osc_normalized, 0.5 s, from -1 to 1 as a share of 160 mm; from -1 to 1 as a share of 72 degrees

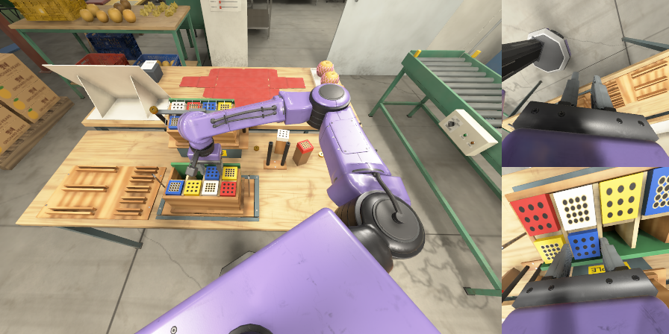R 461 -80 156, 0 0 -100, 53 85 0, 55. L 310 384 322, 0 0 -100, 94 35 0, 26. Base. Head -31 57. Camera 111 -36 668, 47 -28 -83, -51 -86 0

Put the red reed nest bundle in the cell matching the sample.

[-0.082, -0.593, 0.228, 0.001, -0.003, 0.073, -0.52, 0.000, 0.000, 0.000, 0.000, 0.000, 0.000, 0.45, 0.000, 0.000, 0.000, 0.000, 0.000]
